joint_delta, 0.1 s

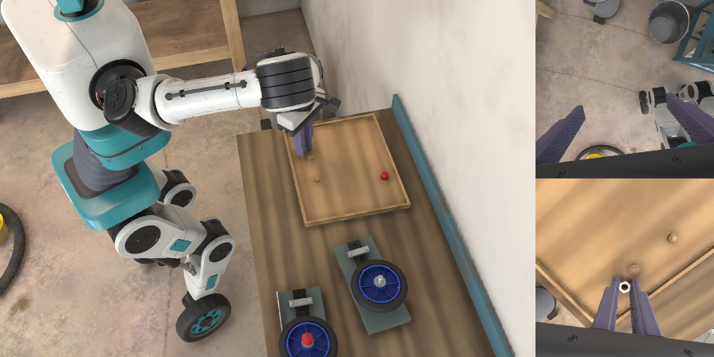R joints -59 132 31 116 -83 51 -51, 394 -282 22, 0 0 -100, -96 -27 0, 16. L joints -7 120 24 126 -57 85 -137, 319 315 253, 0 0 -100, 0 -100 0, 128. Torso joints 325. Base. Camera -67 -951 994, 27 53 -80, 81 -57 -10

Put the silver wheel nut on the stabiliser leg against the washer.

R527491502510517520490494 L501499500501500500500500 B500500500
